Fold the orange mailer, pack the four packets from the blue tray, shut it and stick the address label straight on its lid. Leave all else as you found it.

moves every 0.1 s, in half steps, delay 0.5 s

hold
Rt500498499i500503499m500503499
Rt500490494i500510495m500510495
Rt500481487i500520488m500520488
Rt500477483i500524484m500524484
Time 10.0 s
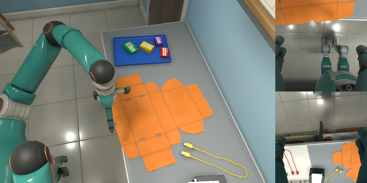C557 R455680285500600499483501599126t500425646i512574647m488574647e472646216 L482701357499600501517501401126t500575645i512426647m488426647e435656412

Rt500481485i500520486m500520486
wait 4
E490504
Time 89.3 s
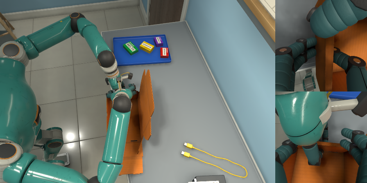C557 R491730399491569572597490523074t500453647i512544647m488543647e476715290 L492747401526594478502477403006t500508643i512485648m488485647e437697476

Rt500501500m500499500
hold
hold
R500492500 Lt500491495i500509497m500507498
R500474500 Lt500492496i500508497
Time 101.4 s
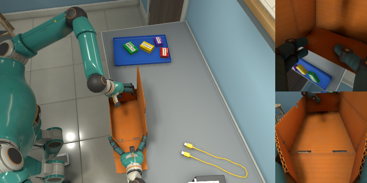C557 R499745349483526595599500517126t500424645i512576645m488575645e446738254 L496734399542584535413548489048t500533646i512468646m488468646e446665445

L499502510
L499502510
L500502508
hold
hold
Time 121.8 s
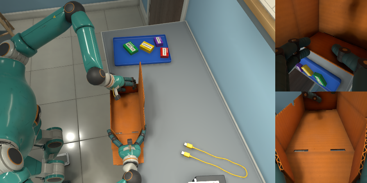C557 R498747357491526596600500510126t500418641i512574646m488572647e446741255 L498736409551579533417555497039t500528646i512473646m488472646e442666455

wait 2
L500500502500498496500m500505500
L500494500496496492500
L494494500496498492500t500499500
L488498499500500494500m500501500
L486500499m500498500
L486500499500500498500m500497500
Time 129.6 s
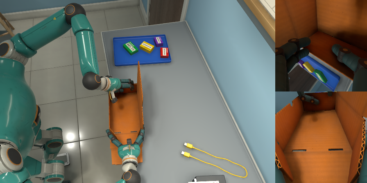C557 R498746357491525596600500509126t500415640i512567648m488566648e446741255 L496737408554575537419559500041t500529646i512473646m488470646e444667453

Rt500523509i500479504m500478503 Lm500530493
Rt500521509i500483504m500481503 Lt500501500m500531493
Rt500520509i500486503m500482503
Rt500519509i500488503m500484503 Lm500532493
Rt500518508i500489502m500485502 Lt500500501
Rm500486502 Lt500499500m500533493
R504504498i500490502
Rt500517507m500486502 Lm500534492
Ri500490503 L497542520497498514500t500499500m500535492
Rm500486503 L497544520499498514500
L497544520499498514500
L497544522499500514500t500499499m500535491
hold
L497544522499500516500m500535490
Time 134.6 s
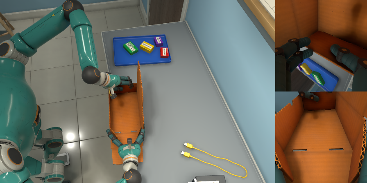C557 R498747358490526596599499510126t500415640i512568648m488568647e446741256 L495736409553578532418557496036t500526645i512473646m488473647e441665457

Lm500503499
Rt500515507i500490503m500487503 Lm500504498
Rt500507503i500495501m500494501
Rt500499500i500500501m500501500 Lm500505498
Rt500499499i500502500m500502500 Lt500503501
Lm500505499
hold
Lm500505499
Rt500501501i500497501
Lt500501500
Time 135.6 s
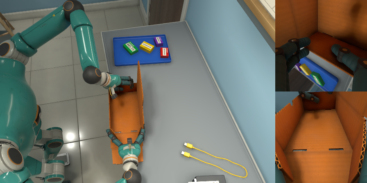C557 R498747358490526596599500510126t500413639i512570648m488569647e446741256 L495736410553579532418557496039t500528646i512473646m488471647e441666458

Ri500496501 Lm500506500
Rt500502501
Rt500503502i500496502 Lt500500499
R500500500500502500500 Lm500506499
Rt500503502i500496502 Lt500499500
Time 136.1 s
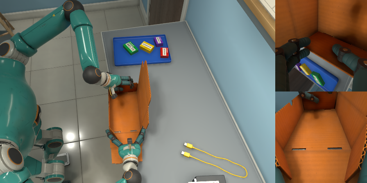C557 R498747358490526596599500510126t500412638i512573647m488570647e446741256 L495736410553579532418557496040t500530646i512473646m488471646e441666458

R500500500t500504502 Lm500507499
R500500500i500495501 Lt500498500
hold
Rt500504502
Rt500516508i500498501m500498501
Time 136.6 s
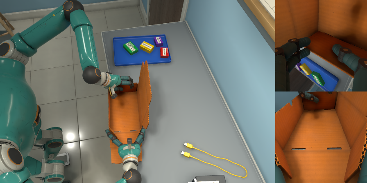C557 R498747358491526596600500509126t500412638i512572648m488570647e446741255 L495736410553578532418557496040t500530645i512473646m488472647e441666458

Rt500522510i500493502m500492502 L498508502502500496500t500498499m500508498
Rt500527511i500487504m500486503 L496510502503500488500t500498500
Ri500483505m500484504 L496512500503502486500
Rt500521508i500487504 L496512502503502488500
R502500500t500520507i500489503m500486503
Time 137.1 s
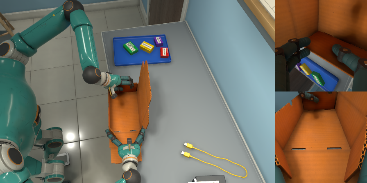C557 R498747358491526596600500509126t500413639i512572647m488570647e446741255 L495736410553578532418557496039t500529646i512473646m488472647e441666458

Rt500519507i500490503m500487503 Lt500502500m500505499
Rt500517507i500491503m500489503
Rt500516506i500492502m500491502 Lt500503500
Rt500514506i500493502m500492502 Lm500504500
Rm500491502 Lt500504500
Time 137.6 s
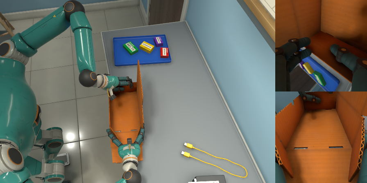C557 R498746358490526596599500510126t500417642i512569648m488569647e446741256 L495737410561572533425566497035t500526645i512473646m488475646e442666457

Rt500513506i500494502 L496508502500500498500m500503500
Rt500512505 L498506504501500490500t500504500
Rm500492502 L498502506501500484500t500504501m500502500
L498502508499498488500
L498504508496496496500m500499500
L498506506498498504500t500502500m500497500
L498508504499500512500
Rt500512505 L498510502499500516500m500498500
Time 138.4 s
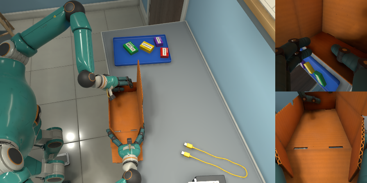C557 R498746358490526596599500510126t500416641i512570648m488569647e446741255 L495737410566568533429570497036t500528645i512473646m488476646e442667457

L498510502499500514500m500499500
L498510502499502510500
Ri500495501 Lm500502501
Lm500504501
Rt500511505m500493502
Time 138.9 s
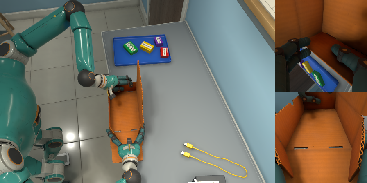C557 R498746358490526596599500510126t500416641i512570648m488569647e446741256 L495737411562571533426567494039t500528645i512473646m488472646e441667458

Ri500496501m500494501 Lm500505501
Ri500497501 Lm500506501
Rt500507504i500498501m500496501
Rt500502501i500499500m500499500 Lm500507500
Rt500499499i500501500m500501500 Lt500502501
Lm500508500
hold
Rm500500501 Lt500501500m500509499
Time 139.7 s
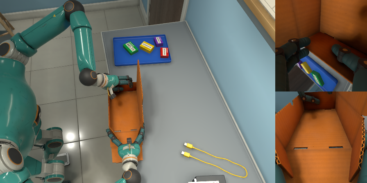C557 R498746358490526596599500510126t500416641i512570648m488569647e446741255 L495737411560573533424565495040t500528645i512473646m488470647e441667458

Lm500510499
Rt500502501i500497501 Lm500510498
Rt500502502 Lt500499500m500511498
Ri500496502 L500512504
Rt500503502 L500516504m500512498
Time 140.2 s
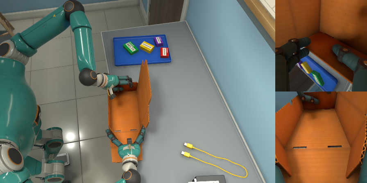C557 R498746357491526596600500509126t500414639i512573647m488571647e446741255 L495737411560573533424565495041t500529646i512473646m488470648e441667459

Ri500496502 L500520506502502504500m500512497
L500522506m500513497
Rt500503502i500495502 L500524508502502506500m500514497
Ri500495501 L500528508t500499499m500515497
Rt500504502i500495501 L499530510502502508500m500516497
Lm500517497
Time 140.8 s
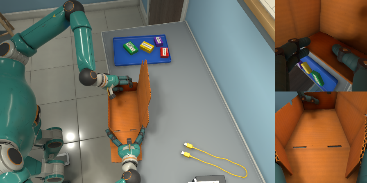C557 R498746357491526596600500509126t500414640i512573648m488571648e446741255 L495738411561572533424565496040t500529646i512473646m488470647e441667459

Lm500519497
Lm500520497
Rt500505503 Lt500501500
Ri500498501 Lm500521497
Lt500501501m500522497
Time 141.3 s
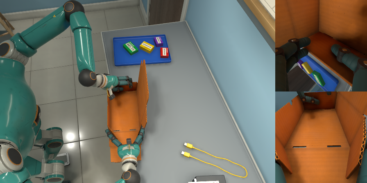C557 R498746357491526596600500509126t500414640i512570648m488571648e446741255 L494738411561572533424565497040t500527645i512473646m488468646e441667459

Ri500499501 Lm500523497
Lm500524496
hold
Rt500505502 Lm500525495
Ri500499500 Lm500526495
Rt500503501i500501499m500502500 Lt500498500i500502500m500516497
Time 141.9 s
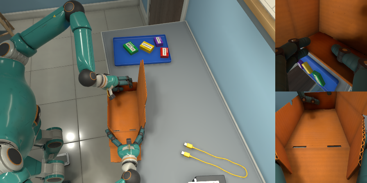C557 R497746357491526596600500509126t500414640i512570648m488571648e446741255 L494738411561572533424565497040t500528645i512473646m488468647e441667459

Rt500497497i500512492m500513493 L502514502t500495500i500505500m500505499
Rt500495495i500519488m500516491 L502496496m500502499
Rt500496495i500516490 L503488488492492506500t500496499i500501500m500504499
Rt500498497i500509495m500508495 L499486480484480499500t500495498i500501499m500505499
Rt500499500 L495490478480472497500t500493498i500504499m500507499e507494482
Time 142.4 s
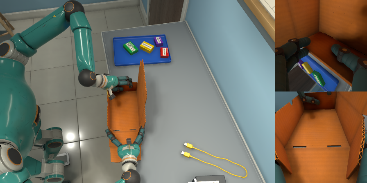C557 R497746357491526596600500509126t500414640i512571648m488571648e446741255 L494738411561572533425566497040t500528646i512473646m488469647e441667459

L495492480478470499500t500500501i500501500m500501500
L495494482478470499500t500502501i500501501m500503501
Rt500501501 L495498482478470497500m500503501
L495500484478470497500
L493504486478472497500m500503500
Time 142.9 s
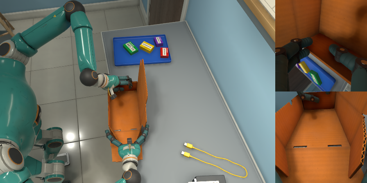C557 R498746358491526596600500509126t500410635i512588638m488587639e446741255 L494736409556575534424564484030t500522645i512477646m488472646e442666456

L493506486478472497500
R500500498 L493506486478470497500
R497496480502502500500 L493506488478470497500
R494492456504504500500 L493508488478470497500
R491490443506504502500 L493508486478470497500
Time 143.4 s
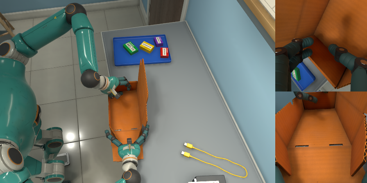C557 R498746358491526596600500509126t500410636i512588638m488588638e446741255 L493735404549581532435559451027t500522645i512479647m488477647e444668453

R491490445508504500500t500501501 L493508488480470497500
R494494466 L497508490480470497500
L500510492478470497500e500506506
L502512494478472497500
L500512494478472497500
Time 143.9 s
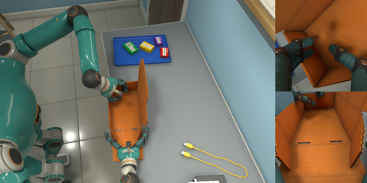C557 R497745353493525597600500507126t500410636i512588638m488588638e442740252 L491737400544585529453549426027t500522645i512479647m488478647e445670453

R500500500 L500514494478470497500
L500512494478470497500
L502518494480474497500
L504524494484478497500
L506532496488482497500
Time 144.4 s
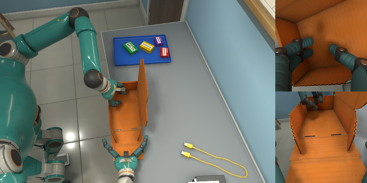C557 R496744345495521598600500506126t500411637i512588638m488588638e437741248 L490740397539590522481531407027t500523645i512479647m488478647e446673454

L508538496490486498500
L506528498
L504520502
L502520502500500502500t500502501
Lm500502501
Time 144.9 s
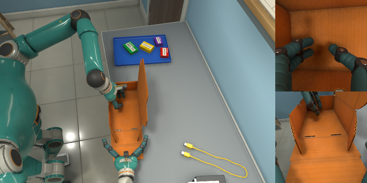C557 R496744345494521598600500506126t500411637i512588638m488588638e437741248 L490745395537592515506514401027t500523645i512479647m488478647e447679456

Lt500503502
Lt500504502
Lm500503502
R504502500 Lt500505502
hold
R504502500 Lt500505502m500503501
Lm500503501
Lt500505502
Rt500508505i500493505m500492505
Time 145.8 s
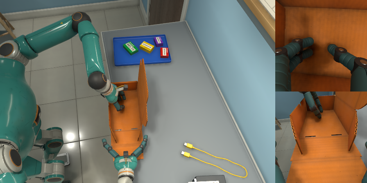C557 R496744345495521598600500506126t500411637i512588638m488588638e437741248 L491747395537592514511511401026t500521645i512479647m488478646e447680456

R504500500t500513508i500488508m500487508 Lt500506502
Rt500513508i500487508m500487508 L504524502
R506502500t500511505i500487506m500488505
R506502500500498502500t500509502i500487503m500488502
R506502500i500488501m500489501 Lt500507502
Rt500504500i500489500m500489500 Lm500503501
R504502500t500504499i500490499m500489499
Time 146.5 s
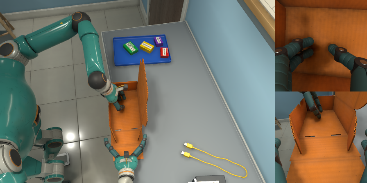C557 R496744345494521598600500506126t500421644i512579644m488578645e438741248 L491747395537592514511511401026t500521645i512479647m488478647e447680456

R506502502500498500500t500509500i500489500m500490500 Lt500507502
Rt500510500i500489500m500489500
R504502500t500510500i500499500m500490500 Lt500508502
R504502500t500508500i500503500m500496500
R506502500t500508500m500496500
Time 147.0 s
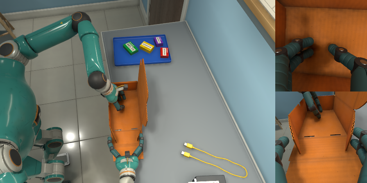C557 R497744345494521598600500507112t500432646i512561647m488560647e438741249 L491747395537592514511511401026t500522645i512479647m488478647e447680456

R506502500t500508500m500501500
R506502502500498500500t500502500i500497500m500498500
R504502504t500501500i500494500m500496500
R502502506t500501500i500493500m500494500
R502502508t500503500i500494500m500494500 Lt500508502
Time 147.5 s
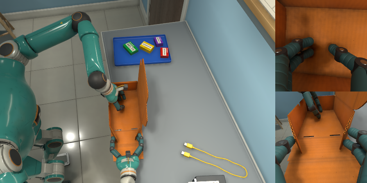C557 R497744346493521597600500507091t500445646i512557647m488549647e439741250 L491747395537592514511511401026t500522645i512479647m488479647e447680456

R502502508t500505500i500495500m500495500
R502502508t500505500i500496500m500496500
R501502516t500505500i500496500m500496500
R500502536t500505500i500496500m500495500 Lm500502501
R499502554i500496500 Lt500509502
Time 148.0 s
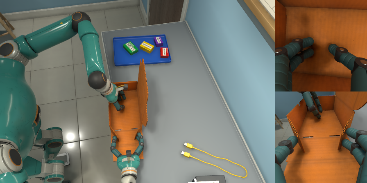C557 R498744346492521597600500508084t500448646i512552647m488546647e440741250 L491747395537592514511511401026t500522645i512479647m488479647e447680456

R497500564t500504500i500496500m500494500e523504523
R495500566t500505500i500495500m500502500e525502525
R497502564t500505500i500495500m500502500e525504527
R498502540t500504500i500496500m500502500
R503502484t500499500i500499500m500502500 Lm500501501
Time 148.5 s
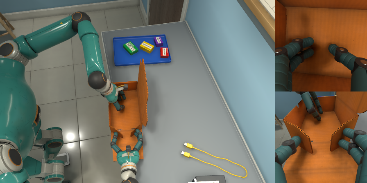C557 R497744352492521597600500508072t500455646i512547646m488540647e442742252 L491747395537592514511511401026t500522645i512479647m488479647e447680456

R509502436t500497500i500502500m500503500
R512504419t500495500i500504500
R510502430t500496500m500503500 Lt500508502
R506502464t500494500i500505500m500504500 Lm500500501
R504502490m500504500
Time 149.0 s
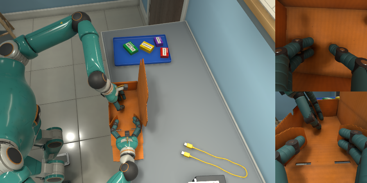C557 R496744364492521597600500508061t500462645i512539646m488539647e446743257 L491747395537592514511511401027t500523645i512479647m488479646e447680456

Lt500507502
hold
hold
L502502500500500500500
Lm500500501
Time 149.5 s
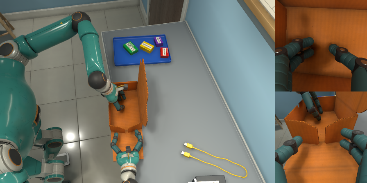C557 R497744350492521597600500508073t500455645i512544646m488544647e441741252 L491747395537592514511511401027t500523645i512479647m488479646e447680457

hold
Lt500503501
Lt500502501
R500500500 L502510500m500500499
R498500504 L502520498502500502500t500501500
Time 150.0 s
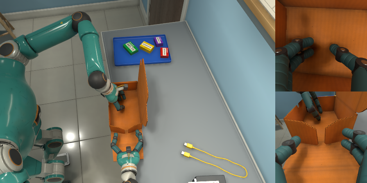C557 R498744350492521597600500508075t500453645i512545646m488546647e441741252 L491747395537592514511510401030t500526646i512479647m488479647e447680457

R498500504 L504524498504500502500t500501500m500500499
R500502502500498500500 L502524500t500501501
hold
Lm500503500
Lm500504500
R493500482500508500500t500509500i500491500m500492500 Lm500505500
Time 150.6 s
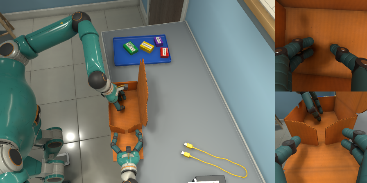C557 R497743350492521597600500508075t500453645i512545646m488546647e441741252 L491747395537592514511510401029t500524645i512479647m488477646e447680456

R477498447496518502500t500512500i500488500m500488500
R464496422494526502500t500512500i500488500m500488500 Lm500506500
R458494418492528502500t500512500i500488500m500488500 Lm500506500
R458494420492526502500t500512500i500488500m500488500 Lm500507500
R460494422492526502500t500511500i500488500m500488500
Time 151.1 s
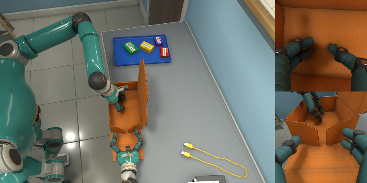C557 R497743350491521597600500509075t500453645i512545646m488546647e441741252 L492747394537592514511510401028t500522645i512479647m488475646e447680456

R466504428494526502500t500508498i500494499m500493499 Lm500508500
R473520441498524500500t500503500i500498500m500497500
R482540459502522500500t500507498i500495499m500495499e422516496 Lm500508499
R493564482506520498500t500516494i500487496m500487496e443534509 Lm500508499
R500572502506514498500t500502500i500498500m500497500e467544516
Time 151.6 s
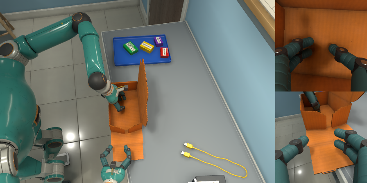C557 R486741329515528595599500484039t500472646i512527646m488528647e412730232 L491747394537592514511511401028t500523645i512479647m488476647e447680456

R501566514504508500500t500495502i500503501m500503501 Lm500508499
R500546532 Lm500509498
R499520554m500504501 Lt500501501
R497490554494496494500i500501501
R498460530487488483500 L502524504
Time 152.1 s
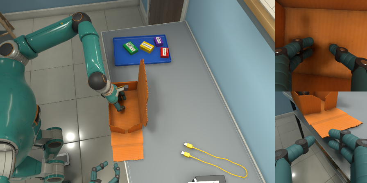C557 R481751318535527590593500463013t500486642i512516644m488516645e394735232 L491747394537592514511511401028t500523646i512479647m488477647e447680456

R501448510481482477500
R504452504479482475500
R506462504481480475500 Lm500504500
R508472504481480475500 Lt500503502
R510478506481480475500 Lm500503500
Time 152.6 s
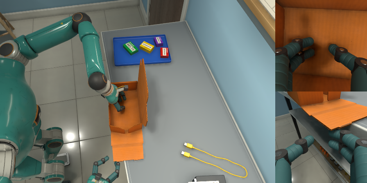C557 R480757328536527589593496463026t500478645i512522646m488521646e400735232 L492747394537592514511510401025t500522645i512479647m488481646e447680456

R510478506483480475500
R508478506483478473500e532480502 Lm500502500
R508478506481478473500
R508484504485484481500i500500499 Lm500501500
R506492502494494492500
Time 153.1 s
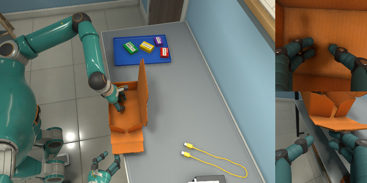C557 R481746329527536589594468484027t500478645i512522647m488521646e408728230 L492747394537592514511510401025t500522645i512479647m488481646e447680456

Lt500504501m500501500
Lm500500501
Ri500502501
R504500504498494496500 Lm500499501
R510494506493486486500i500503501 Lt500504502
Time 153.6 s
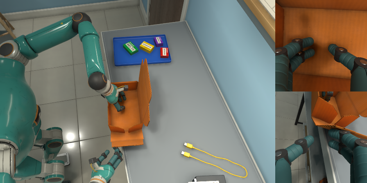C557 R482741330520544587586449506026t500478645i512520646m488521646e415723231 L492747394537592514511510401025t500522646i512479647m488481646e447680456

R513490511489482481500 Lm500498501
R515490513489480479500
R515490511491480480500i500504502 Lt500505502m500498501
R515490511491480480500i500505502 Lm500497502
R515490513489480479500
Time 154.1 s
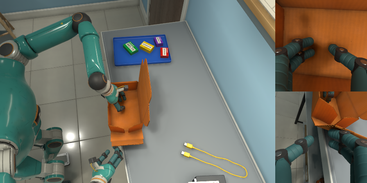C557 R483740331518545588582445511025t500478645i512520646m488521646e417723231 L492747394537592514511511401025t500522645i512479647m488481646e447680456

R515490513489480479500
R514492509491486484500i500506502 Lm500496502
Lt500506502
Ri500506502 Lm500495502
Ri500506501
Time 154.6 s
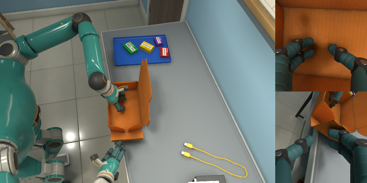C557 R486737333511550586566432532025t500478645i512520646m488521646e426722234 L492747394537592514511510401025t500521645i512479647m488480646e447680456

Ri500506501
R504500504500494494500t500491500i500515500m500508500 Lm500494502
R506496506499486484500t500489500i500520500m500511500
R506496508499482476500i500519500
R506496508499480474500i500514500 Lt500507502m500493503
R506496506497478474500
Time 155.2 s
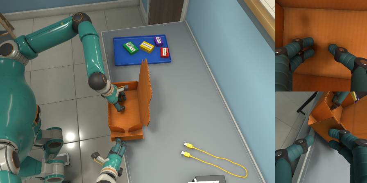C557 R488736334509553584558429539026t500478645i512521647m488521646e429721235 L492747394537592514511510401025t500522645i512479647m488480646e447680455

R508494506497480474500i500504500 Lm500492503
R508496508499480474500i500501500
R506496508499478474500i500498500
R506494508499478474500i500497500 Lm500491503
R506494508499480474500i500496500
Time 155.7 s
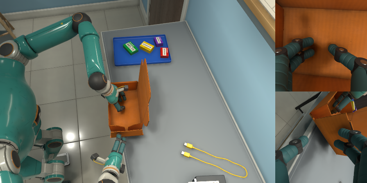C557 R489734336505552585535419547052t500467645i512540647m488532647e433725238 L492747394537592514511511401025t500522645i512479647m488480646e447680455

R506496508497480472500i500496500 Lm500490503
R506496508497480472500i500496500
R513492515497484480500i500496500
R525486529495492490500 Lt500508502m500489503
R528486535488498495500i500498501
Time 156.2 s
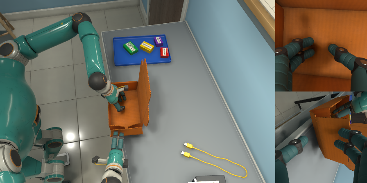C557 R490732338502552586503414552051t500467645i512537646m488532647e437729242 L492747394537592514511511401025t500522645i512479647m488480646e447680455

R521494529478502497500
R515500521470506496500 Lt500508503m500488504
R511504517466506496500i500501500
R509504510474504499500
R506502506488502499500 Lm500487504
